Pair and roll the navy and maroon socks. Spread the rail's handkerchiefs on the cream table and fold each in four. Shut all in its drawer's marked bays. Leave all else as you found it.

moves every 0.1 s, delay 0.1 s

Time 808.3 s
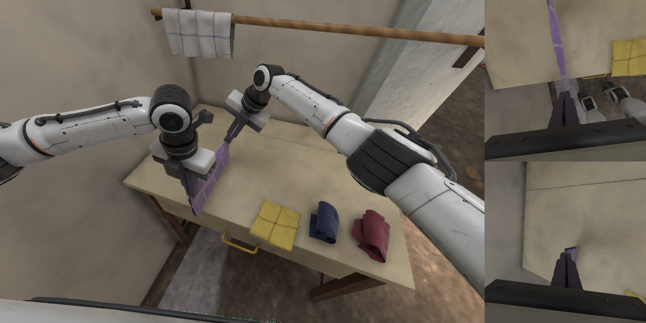C549 R489608370457589517583546468002e556551294 L467608316491600502593509463002e401549296 E506549

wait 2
R501504501 L501505502501499500500
R502508502501500501500 L503509503502499501500
R503510503501500502500 L504510503
R504509503501500502500 L506510502501500502500
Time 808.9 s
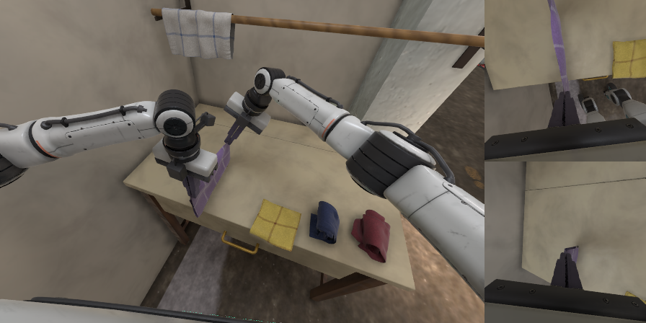C549 R489611371456588517582547468002e556552294 L468610317491599504593510464002e402550296 E506549

R506508500501500502500 L507509500501500502500
R509508498 L509508498501500503500
R512508496501500502500 L512507496502500503500
R514507494 L515507494502500503500
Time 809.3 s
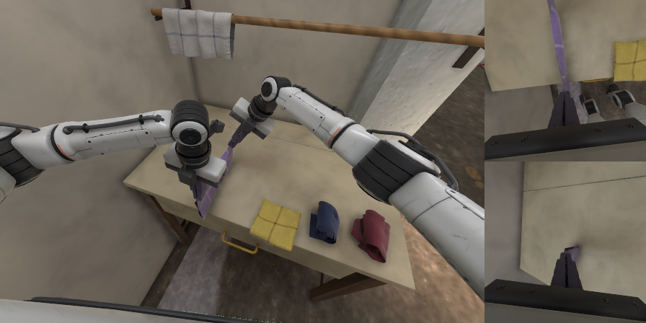C549 R492614371454587518581550469002e560555293 L472614317487599505592514464002e406552298 E506549

R515508493500500502500e524509496 L515508494501500503500e519497509
R514509494500500503500 L514509494501500503500e519491510
R514512494501500502500 L513511495501499503500
R513512495501500502500 L514512495501500503500
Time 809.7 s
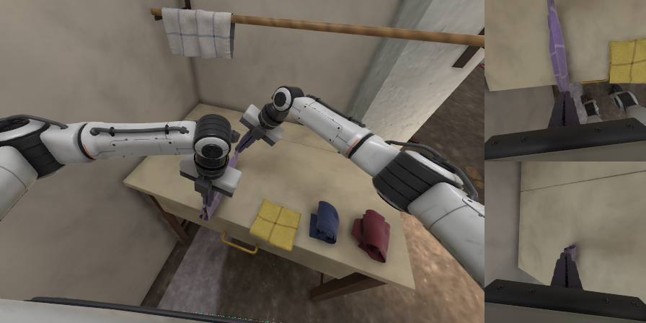C549 R499618368451585519579553469002e570560291 L478618314482598508592520465002e414551302 E506549

R513512495500500502500 L514513495501500503500
R513513495500499502500 L513513495502500503500
R513514495501499502500 L513513495502500503500
R513514495501500502500 L513513495501500503500
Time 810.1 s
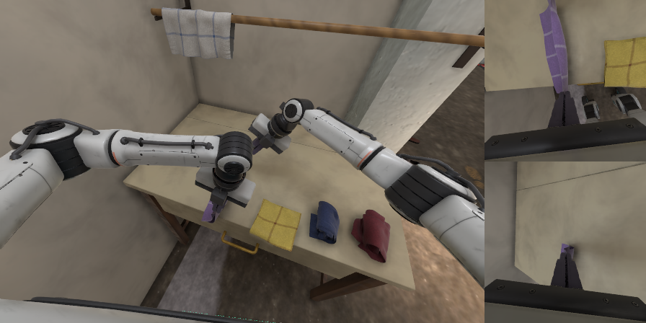C549 R505624366448583520578555470002e577565288 L484624312477597510590525466002e423554304 E506549

R512514495 L512514495501500503500
R512514496500500501500 L511514496501500502500
R511513496501500502500 L512514496501500502500
R511513495501500502500 L512513496501500502500
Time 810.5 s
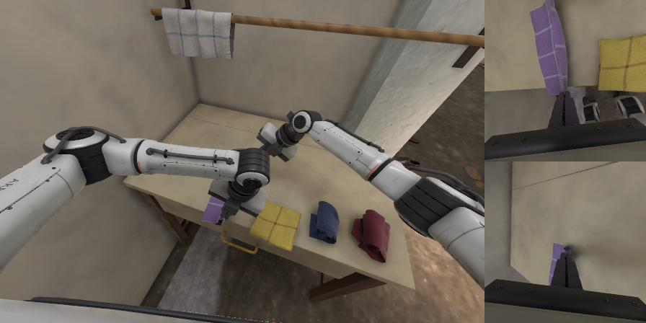C549 R510630364447582521576557470002e582569285 L489630310473596511589529466002e432558305 E506549

R512513495 L511512496501500502500
R511513496500500501500 L511512496501500502500
R510512497501500502500 L510512496501500502500
R510511496 L510511496501500502500
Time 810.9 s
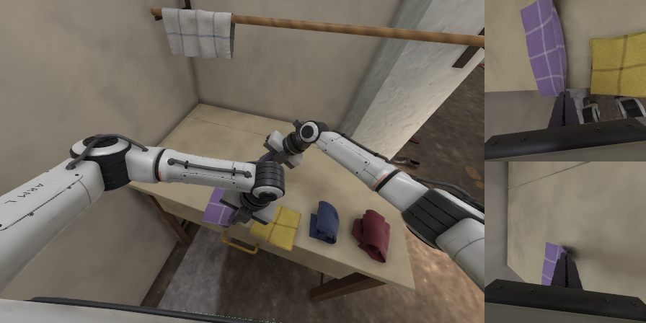C549 R515636362445580522575559471002e586573281 L494636308469594512588533467002e440561304 E506549

R509508496500500501500 L510509496501500502500
R509507497500500501500 L509507496
R509506497 L508505497501500501500
R507504497500500501500 L508503497501500501500
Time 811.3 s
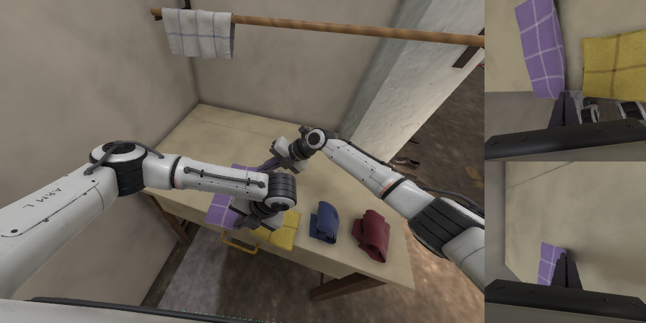C549 R519639360443579522574561471002e589575278 L498639306467593513587536467002e446564303 E506549

R505502498 L505501499500500501500
hold
L500500500
hold
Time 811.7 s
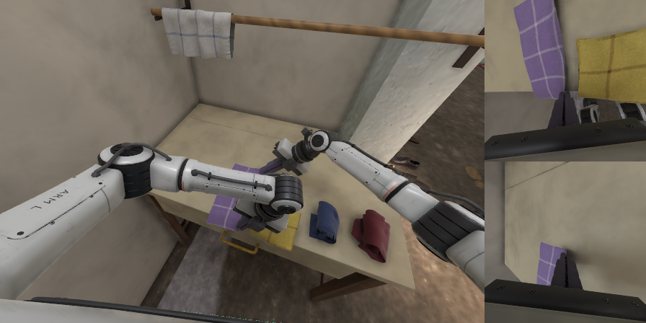C549 R521640359443579522573562471002e590576277 L500640306465593514587537467002e449565302 E506549

hold
R499500499 L499500499
R499499497501500500500 L499500497500501500500e501497501
R500499496 L500500496e503494502
R500500496 L500500497e503494502
